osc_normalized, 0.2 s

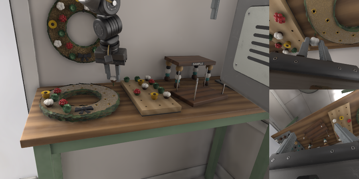R 457 -14 334, 0 0 -100, 0 100 0, 110. L 627 335 85, 33 -9 -94, 26 97 -1, 28. Camera -120 323 328, 92 -10 -37, -8 -100 5

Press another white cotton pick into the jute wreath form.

[0.000, 0.000, 0.000, 0.000, 0.000, 0.000, -1.00, -0.018, 0.263, 0.014, 0.000, 0.000, 0.000, 0.66]
